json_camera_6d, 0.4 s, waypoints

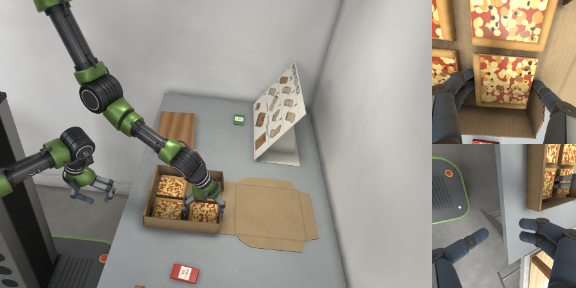R -366 180 1155, 37 73 58, 93 -26 -28, 45, tips 0 -32 130, 12 31 131, -12 31 131. L -44 234 1255, -10 76 64, 99 11 2, 101, tips 0 60 146, 12 -58 147, -12 -58 147. Base. Camera 1828, 9 -76 -64
{"right": {"position": [-0.366, 0.180, 1.155], "rotation": [0.054, -0.639, 0.767, 0.926, -0.256, -0.278], "gripper": 0.045, "thumb": [0.000, -0.032, 0.130], "index": [0.012, 0.031, 0.131], "middle": [-0.012, 0.031, 0.131]}, "left": {"position": [-0.044, 0.234, 1.255], "rotation": [0.057, -0.638, 0.768, 0.994, 0.109, 0.018], "gripper": 0.101, "thumb": [0.000, 0.060, 0.146], "index": [0.012, -0.058, 0.147], "middle": [-0.012, -0.058, 0.147]}, "base": [0.000, 0.000, 0.000]}

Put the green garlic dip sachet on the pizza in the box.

{"right": {"position": [-0.365, 0.175, 1.149], "rotation": [0.054, -0.638, 0.768, 0.926, -0.256, -0.278], "gripper": 0.046, "thumb": [0.000, -0.032, 0.130], "index": [0.012, 0.031, 0.131], "middle": [-0.012, 0.031, 0.131]}, "left": {"position": [-0.042, 0.222, 1.246], "rotation": [0.057, -0.638, 0.768, 0.994, 0.109, 0.018], "gripper": 0.103, "thumb": [0.000, 0.061, 0.146], "index": [0.012, -0.060, 0.146], "middle": [-0.012, -0.059, 0.146]}, "base": [0.000, 0.000, 0.000]}
